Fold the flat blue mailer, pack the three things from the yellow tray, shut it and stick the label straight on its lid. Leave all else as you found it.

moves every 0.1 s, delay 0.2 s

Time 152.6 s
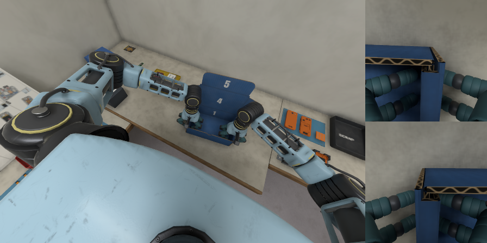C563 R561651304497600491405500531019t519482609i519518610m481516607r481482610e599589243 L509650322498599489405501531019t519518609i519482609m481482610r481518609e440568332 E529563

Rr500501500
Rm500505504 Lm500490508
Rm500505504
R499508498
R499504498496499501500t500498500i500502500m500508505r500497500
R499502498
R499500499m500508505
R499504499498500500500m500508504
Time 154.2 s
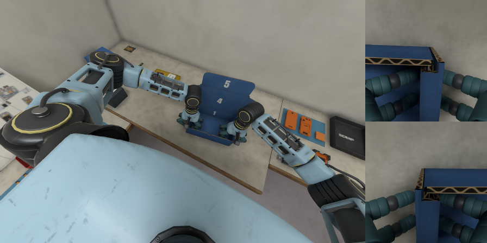C563 R561651304496600491405499531024t519480609i519520610m481521608r481480610e599589242 L509650322497599489405501531020t519518609i519482609m481482609r481518609e440568333 E529563

R500496498t500498500i500502500m500508506r500499500 L499495499t500502500i500498500m500486507r500502500
R499488498i500502499 L500489499m500487506
R499478498t500496500i500504500m500510505r500496500e504490505 L500482498500500501500t500503500i500496500m500487503r500504500
R499465499m500504501 L500471499i500497500m500496499r500503500
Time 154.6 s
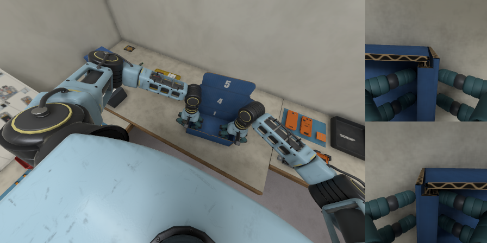C563 R561650303496599490405500531024t519480609i519520610m481523610r481480610e599588241 L509649321497599488405500531024t519520609i519480609m481477612r481520609e439567331 E529563

R500456498t500496501i500504501m500499498r500496501 L499463498t500504500i500496500m500504495r500504500
R507451494m500496496r500497500 L497458499m500506494
R516451489t500498501i500503501m500498497r500497501 L492459498t500503501i500497501m500503497r500503501
R530454481m500499499r500498501e526476483 L480464497m500501499e478481498
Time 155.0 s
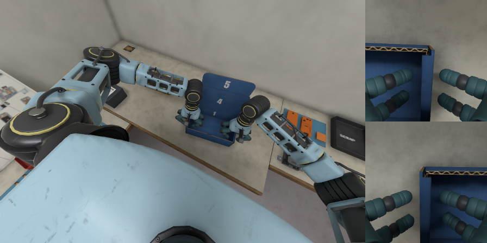C563 R560640302497599489405500531032t519476610i519524610m481529613r481476610e601585242 L508640321496599488405500530031t519524610i519476609m481470614r481524609e437564332 E529563

R541458474t500498502i500502502m500501501r500498502e532470474 L466472496t500502502i500498502m500499501r500502502
R545463471t500499501e531470468 L458479495r500502502
R542468472t500499501 L457484494i500498502
R534475478 L465488495i500499501m500499501
